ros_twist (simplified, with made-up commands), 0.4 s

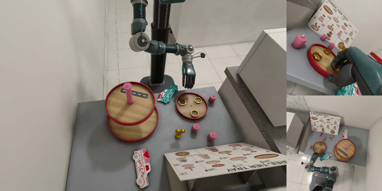R 454 80 822, 45 -9 -89, 89 -10 45, 21, tips 15 29 124, 21 65 125, 4 65 125, -12 65 122, -27 67 109. Base. Camera 1023 -267 1579, -58 5 -81, 13 99 -3

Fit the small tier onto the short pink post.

twist: {linear: {x: -0.001, y: 0.004, z: -0.001}, angular: {x: -0.01, y: 0.00, z: 0.02}}
gripper: {position: 0.021}
thumb: {thumb_x: 0.000, thumb_y: 0.000, thumb_z: 0.000}
index: {index_x: 0.000, index_y: 0.000, index_z: 0.000}
middle: {middle_x: 0.000, middle_y: 0.000, middle_z: 0.000}
ring: {ring_x: 0.000, ring_y: 0.000, ring_z: 0.000}
little: {little_x: 0.000, little_y: 0.000, little_z: 0.000}
cmd_vel: {linear: {x: 0.000, y: 0.000}, angular: {z: 0.000}}
